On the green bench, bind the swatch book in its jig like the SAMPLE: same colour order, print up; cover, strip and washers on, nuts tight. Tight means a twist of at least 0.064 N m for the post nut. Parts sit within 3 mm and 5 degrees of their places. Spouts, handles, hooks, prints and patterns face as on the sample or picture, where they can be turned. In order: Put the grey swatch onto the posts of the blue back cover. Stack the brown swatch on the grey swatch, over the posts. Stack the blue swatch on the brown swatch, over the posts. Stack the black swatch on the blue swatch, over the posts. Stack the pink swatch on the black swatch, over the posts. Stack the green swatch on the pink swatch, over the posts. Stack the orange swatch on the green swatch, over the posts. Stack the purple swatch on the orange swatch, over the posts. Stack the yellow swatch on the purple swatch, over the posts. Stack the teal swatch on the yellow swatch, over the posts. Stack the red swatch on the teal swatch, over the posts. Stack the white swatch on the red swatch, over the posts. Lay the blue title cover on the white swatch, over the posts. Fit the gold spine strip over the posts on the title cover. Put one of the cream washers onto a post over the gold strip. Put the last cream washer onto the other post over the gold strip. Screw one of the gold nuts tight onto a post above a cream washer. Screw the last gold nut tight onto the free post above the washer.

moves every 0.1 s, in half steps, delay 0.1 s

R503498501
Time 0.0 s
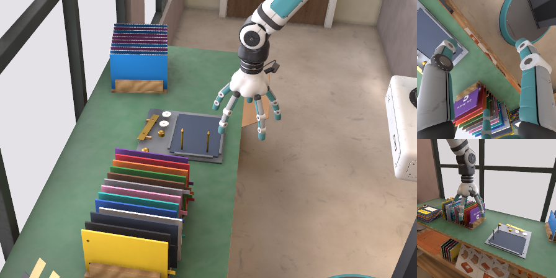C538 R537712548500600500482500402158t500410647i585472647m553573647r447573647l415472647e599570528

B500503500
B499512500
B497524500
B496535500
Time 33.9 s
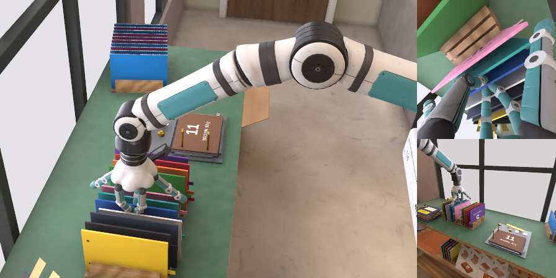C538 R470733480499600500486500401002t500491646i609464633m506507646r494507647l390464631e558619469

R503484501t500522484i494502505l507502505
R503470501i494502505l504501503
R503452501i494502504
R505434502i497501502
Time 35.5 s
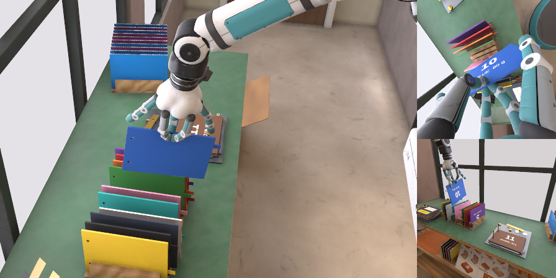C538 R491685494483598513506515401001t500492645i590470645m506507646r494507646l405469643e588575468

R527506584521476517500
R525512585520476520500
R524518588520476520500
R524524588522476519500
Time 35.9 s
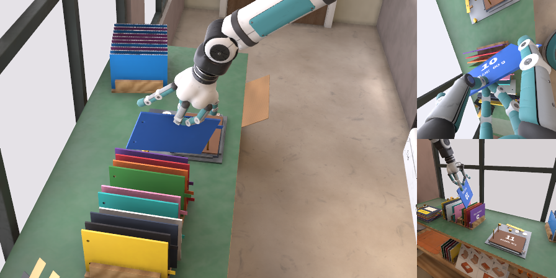C538 R495687512466591523521531407001t500492645i590471645m506507646r494507646l405469643e594570472

R524528588522476519500
R523532586522476519500
R524534583522478519500
R523534582520478520500
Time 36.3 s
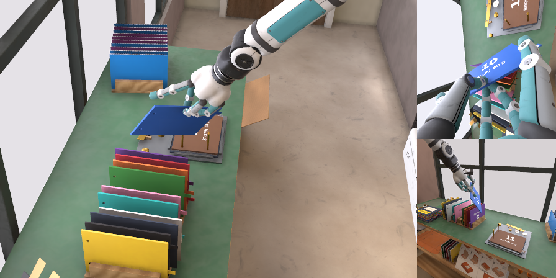C538 R499694531450581529532548418001t500492645i589471645m506507646r494507646l405469643e596571479

R524534583520478520500
R525536585522478519500
R527540584522480521500
R526544583522480521500
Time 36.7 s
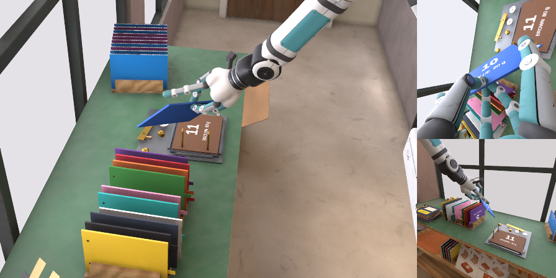C538 R504703549434569530536564433001t500492645i589471645m506507646r494507646l405469643e595577491

R526544578522478521500
R529544575523480522500
R530544572523480522500
R529546570523480522500
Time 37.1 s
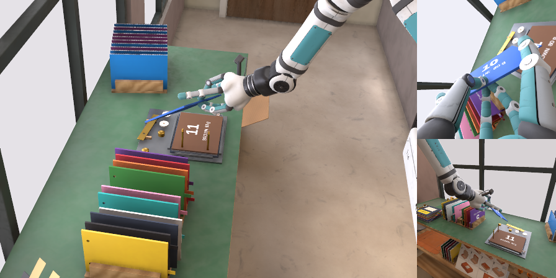C538 R509712566420552529534580451001t500492645i589471645m506507646r494507646l405469643e594589508

R528546567523482522500
R529546564523482522500
R530544561526484523500
R530544557526484523500
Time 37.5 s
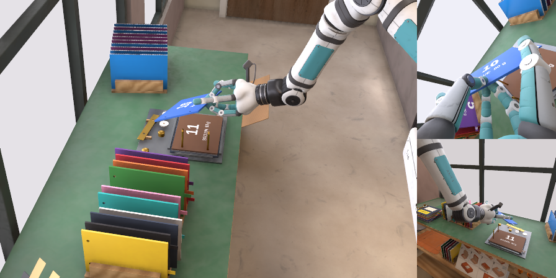C538 R514722581409534524526592470001t500492645i589471645m506507646r494507646l405469643e597608524

R530544552523484522500
R528544549523484522500
R528542542523486522500
R524538535522486521500
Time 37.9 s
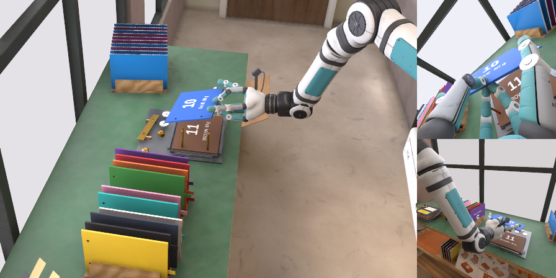C538 R520732592402514517513599490001t500492646i589471645m506507646r494507646l405469643e603631536

R518530525518488516500
R514522516515492513500i501500499r512485487
R510514508511496510500
R508508503507498506500
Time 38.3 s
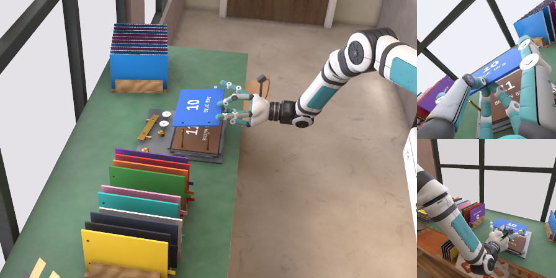C538 R524738597400502509502600504001t500492646i590471645m505507646r494507646l405469643e608652539

R504502500503498503500i499500500
hold
hold
R500498500501502502500
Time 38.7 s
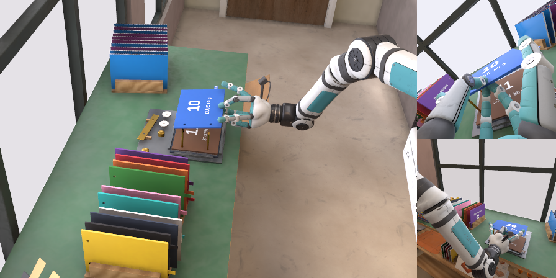C538 R524740598400500508500600506001t500492646i589471645m505507646r494507646l405469643e609656538

R497506499499502507500
R497516497499502512500
R498522496500502509500
R501520497
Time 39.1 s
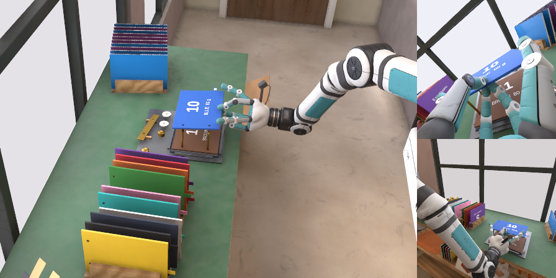C538 R523742598401495509495600505001t500492645i589471645m505507646r494507646l405469643e609661537

R503514497
R504510498
R502508499
R501510497
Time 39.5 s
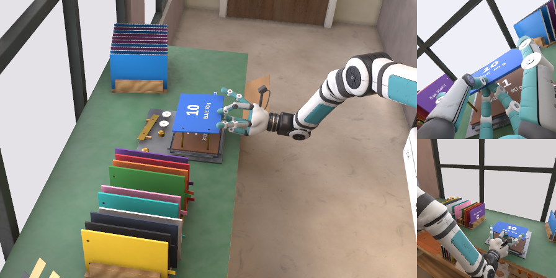C538 R524746598401494510495600505001t500492646i589471645m505507646r494507646l405469643e609667536

R501512497
R501516497
R501520497503500501500
R501526497
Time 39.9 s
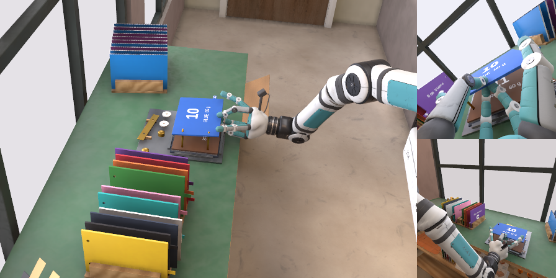C538 R523749598401494510495600505001t500492646i589471645m505507646r494507646l405469643e610671535

R502526499
R502522499t499522484m486482484r512486488
R503516497
R503508497503502501500
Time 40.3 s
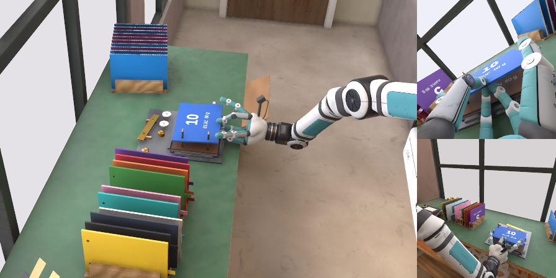C538 R523755598401494509495600506001t500492646i589471645m505507646r494507646l405469643e611681532

hold
hold
hold
R504498498500498500500t500512493m493491493r507493495l497499498
R505498498t500501500m500499500r500499500l499500500
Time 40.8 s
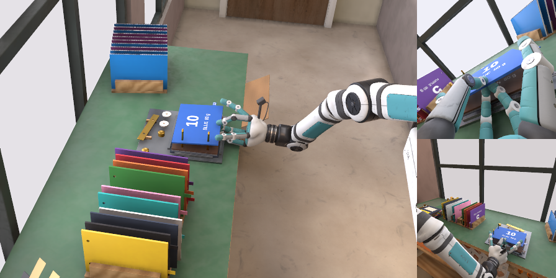C538 R524756598401494510494600507001t500492646i589471645m505507646r494507646l405469643e611683531

R514496498500500500500t500499500m500501500r500501500
R523496496
R532492488501502497500t500500499m500500499r500500499
R535486476498502496500t500499499i502500499m501500499r500501499
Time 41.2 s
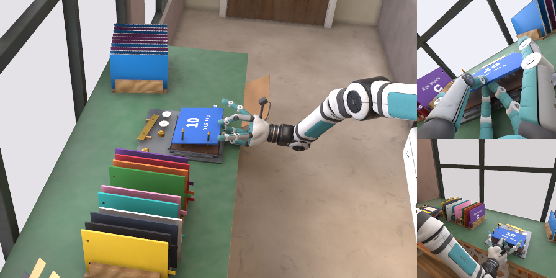C538 R526756598401494510495600507006t500489646i589471645m506509647r492509647l405470643e612681532

R518472466492504493500t500497500i510497495m501501499r499502499l493497495
R497468460485506487500i516495491m501502500r499503500l491497493
R484462455481508482500t500498501i515495490l491497494
R475460445478510479500i512496491l491497493
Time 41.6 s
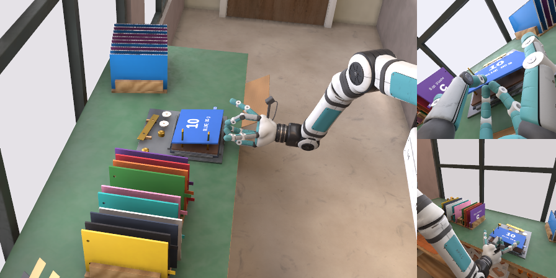C538 R530752592401501514501600501009t500487646i598468641m508510646r492510646l400468640e610662538

R468454438471512476500i509497493r500501500l491497492
R462450429468512473500t500499500i507498495l493498494
R457448419465514472500l495498496
R453446409465518470500i501500499
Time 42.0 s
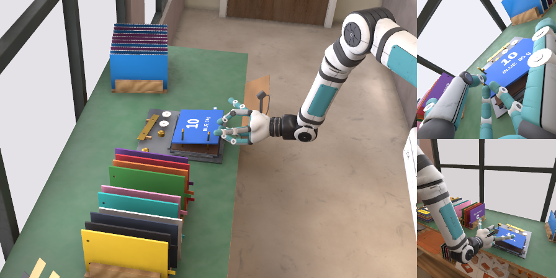C538 R523743579404522520518596480011t500486647i611464631m508511646r491511646l390464632e600635535

R450444404464520468500i502499498
R450444399464520468500l499500499
R452448399466520469500
R452450399469522470500i501500499
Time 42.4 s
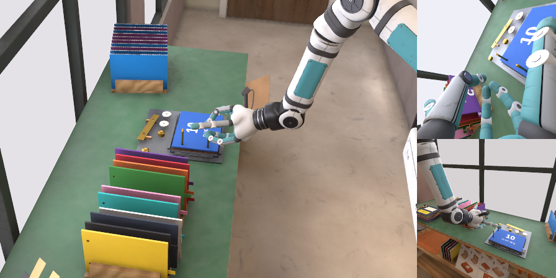C538 R512733559416549524533581452012t500486646i612464630m508511646r491511646l389464631e589607518

R451454397469524470500l498499498
R453458396470524472500
R455462395470524472500
R454468393472524473500
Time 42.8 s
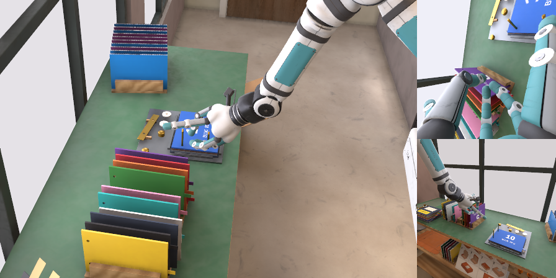C538 R502724537433571523538559429012t500486646i613464629m508511646r491511646l388464630e584589496

R454474392475526474500
R454482392475528474500
R454488392477528473500
R453492390480528474500
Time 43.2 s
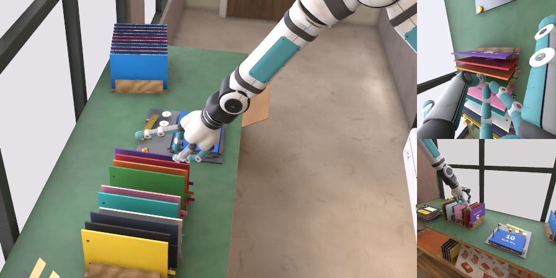C538 R492719513453586519531536412012t500486646i613464629m508511646r491511646l387463629e581584480

R451498391480528476500
R450502393481528478500
R447504397481528478500
R448506403481528478500
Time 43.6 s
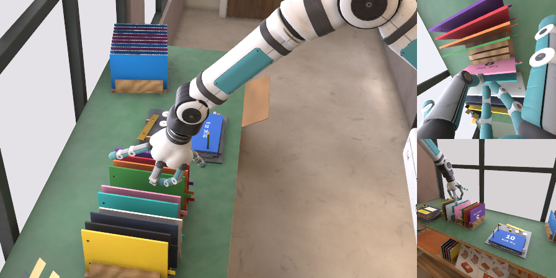C538 R481718489474596513515518403012t500486646i613464629m508511646r491511646l387463629e573590469

R453510414484528479500
R460512426487526482500
R467514442489522485500
R474516457490518487500
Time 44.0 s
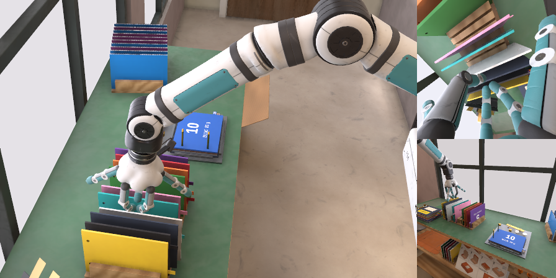C538 R471721469492599506496506400012t500486646i613464629m508511646r491511646l387463629e563604461

R483516472491512491500
R493512484495508494500
R499504494
hold
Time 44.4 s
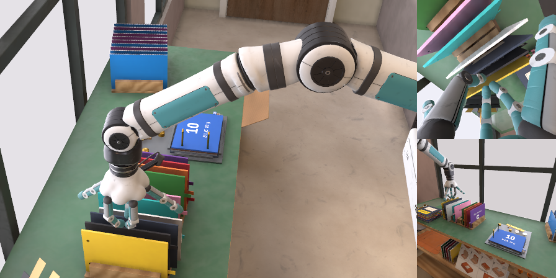C538 R467725461500600501486501401012t500486646i613464629m508511646r491511646l387463629e558616459

hold
hold
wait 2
R504498505
hold
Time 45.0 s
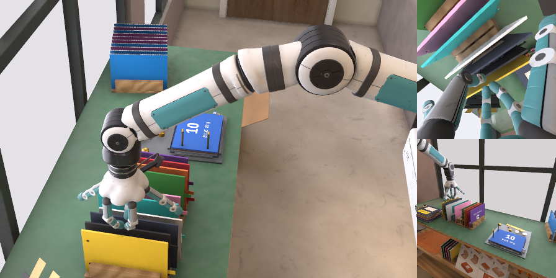C538 R467725461500600501486501401012t500486646i613464629m508511646r491511646l387463629e558616459

hold
hold
R503512501498500501500
R503526501
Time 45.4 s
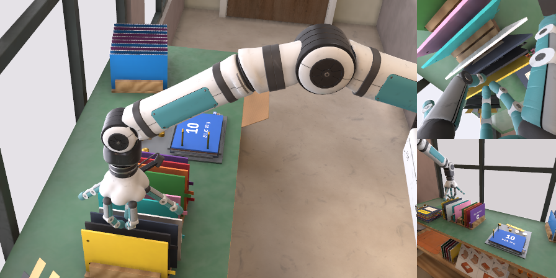C538 R467725462500600501486501401012t500486646i613464629m508511646r491511646l387463629e558616459

R503530501
R503524501
R503518501
R503512501
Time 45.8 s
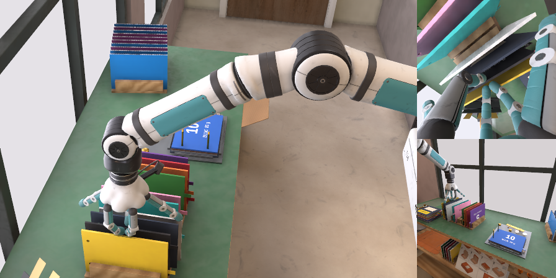C538 R467731461500600500486500401012t500486646i613464629m508511646r491511646l387463629e557619459

R503506501
Ri499500501r500501501
Rt500499501m501501500
hold
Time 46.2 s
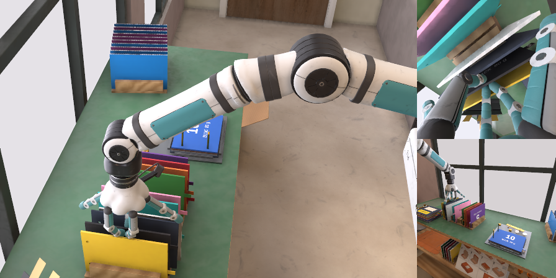C538 R467732462500600500486500401010t500487646i614463628m508510646r492510646l387463629e557621459

Rt500500501m499500501r501500501
Rt500504501m498498501r503497501
Rt500505500m498497500r503497500
R503502501498500501500t500506500m497496500r504496500
R503500501t500501499r504496501
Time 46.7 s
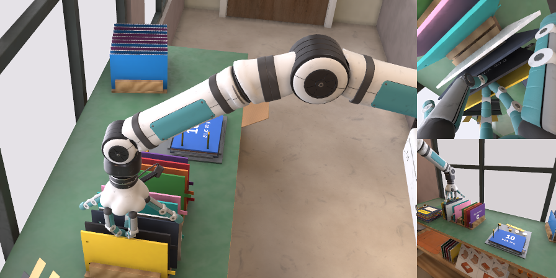C538 R467733461500600500486500401006t500489647i614463628m507509647r493509648l387463629e556621459

Rt500509494i497501503m494494495r506492494l502501501
Rt500518487i494502505m490487488r511486487l504502504
Rt500525482i493503507m486483484r514482482l507502506
R503498501t500523483i494502506l507502505
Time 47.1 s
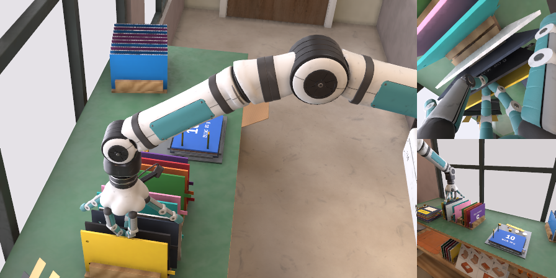C538 R467733461501600499486500401002t500491646i614463628m506507646r494507648l390464632e556621459

R503488501l507502505
R503476501t500522484i493502507r513482485l506502505
R503456501i492503507l506502504
R505434502i493502506l506502504
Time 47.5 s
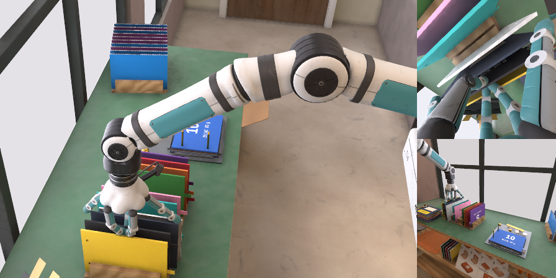C538 R467731461501600499486500401001t500492646i609465633m506507646r495507647l397467638e557620459

R515416500i494502505r513483485
R523402498l505502503
R536396497
R549398496
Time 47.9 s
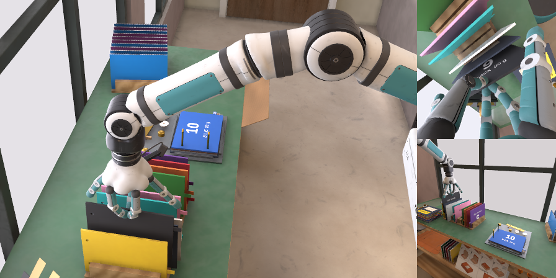C538 R469714461500600499486499401001t500492646i601467639m506507646r495507647l404469642e562607459

R557402501503498501500
R561408510503492503500l502500501
R562424536510484507500
R557444564516476512500
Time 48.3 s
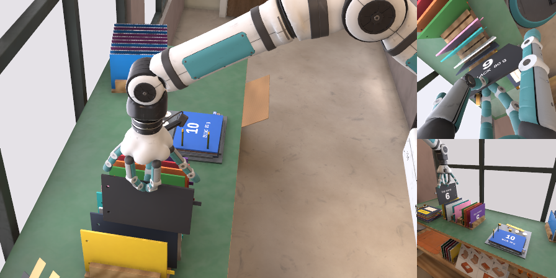C538 R481693461498600501488501401001t500492646i599468641m506507646r495507647l407470644e574587459

R548464583518472516500
R543480595519472518500
R537492602520472520500
R534500605520472520500
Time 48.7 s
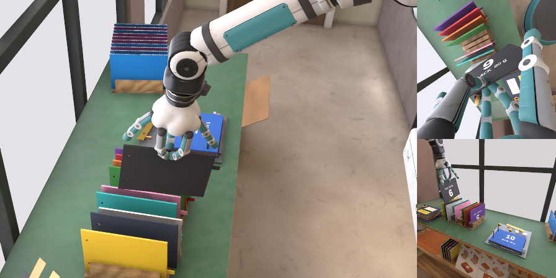C538 R491685478485598512507513401001t500492646i599468641m506507646r495507647l408470644e589573462

R532506606522474519500
R530512607522474519500
R529516608522474519500
R527522609520476520500
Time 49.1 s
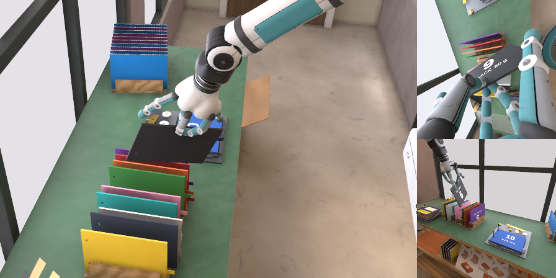C538 R497686501468592522524530408001t500492646i599468641m506507646r495507647l408470644e597568468

R526528607520476520500
R525534605522476521500
R524538603522476521500
R526542602521476521500m487483485r513484486
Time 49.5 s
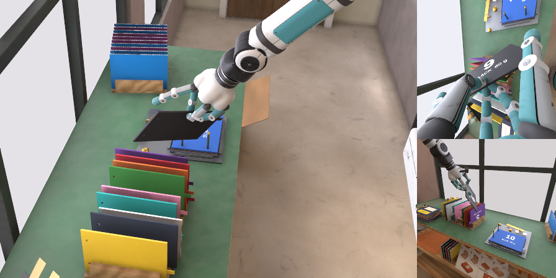C538 R501692524450582527535548419001t500492646i599468641m506507646r495507647l408470644e599569477

R525542605521476523500
R527544604523478522500
R528548597523478522500
R528550592524478524500
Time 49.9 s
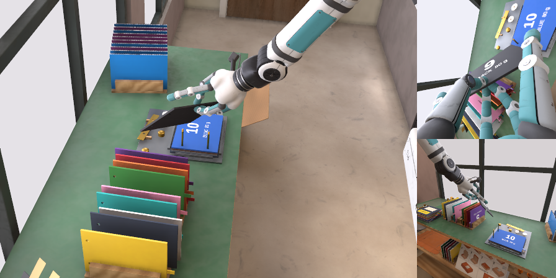C538 R507703549431567528539567438001t500492646i599468641m506507646r495507647l408470644e595580497

R527550589524480524500
R528552586524480524500
R530552581524482524500
R530550576524482524500
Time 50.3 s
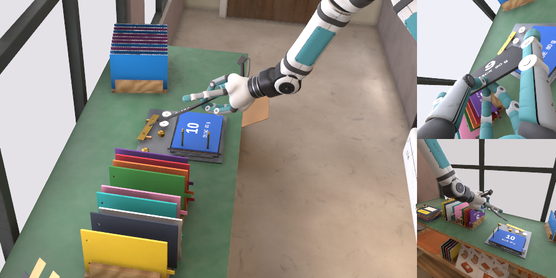C538 R511713566418551527536582455001t500492646i599468641m506507646r495507647l408470644e595592512

R528550573525482526500
R529550570525484526500
R529550566527484525500
R529548559527484525500r512484487
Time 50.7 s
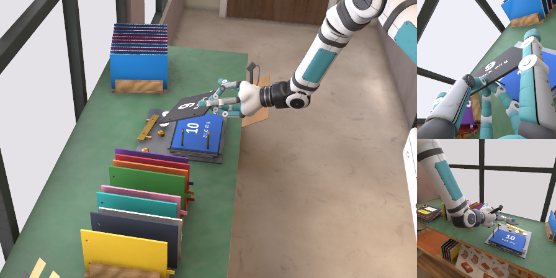C538 R517724582407530522525594475001t500492646i599468641m506507646r495507647l408470644e599614529

R527548551524486524500
R524544544523488522500
R519536533520490520500
R515526524516490517500
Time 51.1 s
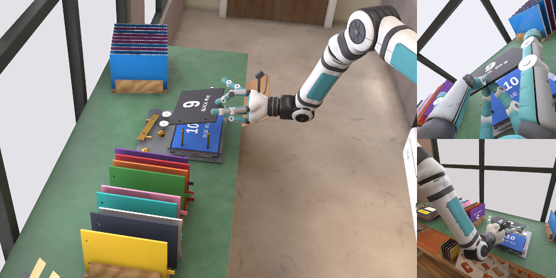C538 R522735594402510515509599495001t500492646i599468641m506507646r495507647l408470644e605640538

R510516513512494512500
R507510506508496507500
R505504502
hold
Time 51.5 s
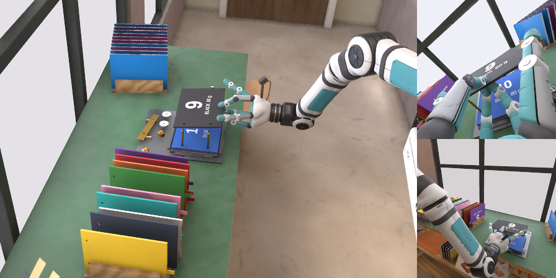C538 R524739598400500509501600505001t500492646i599468641m506507646r495507647l408470644e609655539

hold
hold
hold
Rt500523483m486483485r511485488
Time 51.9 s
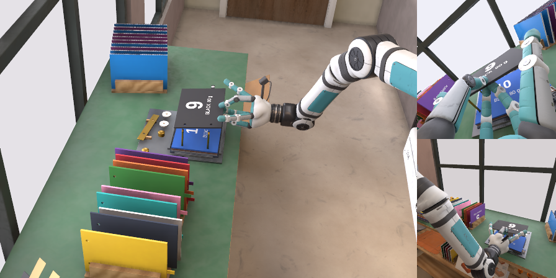C538 R525740598400500509500600505001t500492646i599468641m506507646r495507647l408470644e609656538

R499496494
hold
hold
hold
R499508498500502509500
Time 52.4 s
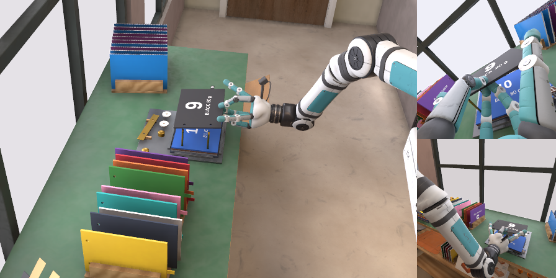C538 R524739598400500509500600505001t500492646i599468641m506507646r494507647l408470644e609655538

R495520498498504516500
R497526497497502512500
R501520497
R504516498
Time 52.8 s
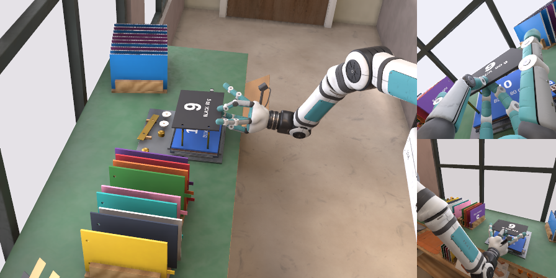C538 R523743598401493511493600504001t500492646i599468641m506507646r494507647l408470644e609664537

R501512497
R501508497
R501508497
R502512499
